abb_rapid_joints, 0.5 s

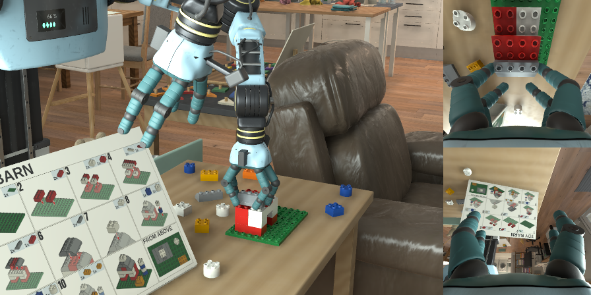R joints 106 24 -116 52 121 -107 108, 531 -235 381, -39 -4 -92, 10 -99 0, 112, tips 19 -66 131, 19 66 131, -19 66 131, -19 -66 131. L joints 72 45 -109 96 72 -61 -116, 435 204 88, 0 0 -100, 100 10 0, 59, tips 19 36 131, 19 -39 131, -19 -23 130, -19 23 130. Torso joints 792. Base. Camera 1071 -958 626, -50 81 -30, 85 52 1
T_ROB_R: MoveAbsJ [106.2,23.9,-115.7,51.7,120.5,-106.6,108.0], vmax, fine, tool0;
T_ROB_R: g_MoveTo 111.7;
T_ROB_R: Set_thumb [18.6,-65.9,131.2];
T_ROB_R: Set_index [18.6,65.7,131.2];
T_ROB_R: Set_middle [-18.6,65.8,131.2];
T_ROB_R: Set_ring [-18.6,-65.7,131.2];
T_ROB_L: MoveAbsJ [72.3,44.8,-109.2,95.8,72.0,-60.6,-116.3], vmax, fine, tool0;
T_ROB_L: g_MoveTo 58.8;
T_ROB_L: Set_thumb [18.7,36.0,131.1];
T_ROB_L: Set_index [18.6,-39.1,131.2];
T_ROB_L: Set_middle [-18.6,-22.9,129.7];
T_ROB_L: Set_ring [-18.6,23.1,129.9];
Set_torso [792.2];
Set_base [0.0,0.0,0.0];

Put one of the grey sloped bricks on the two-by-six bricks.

T_ROB_R: MoveAbsJ [106.1,23.8,-115.7,51.4,120.5,-106.7,107.9], vmax, fine, tool0;
T_ROB_R: Set_middle [-18.6,65.7,131.2];
T_ROB_L: MoveAbsJ [71.2,43.9,-109.4,94.3,71.5,-59.6,-116.5], vmax, fine, tool0;
T_ROB_L: g_MoveTo 43.4;
T_ROB_L: Set_thumb [18.7,26.2,129.8];
T_ROB_L: Set_index [18.6,-21.8,128.9];
T_ROB_L: Set_middle [-18.6,-21.2,128.9];
T_ROB_L: Set_ring [-18.6,22.0,129.2];
Set_base [0.1,0.0,0.0];
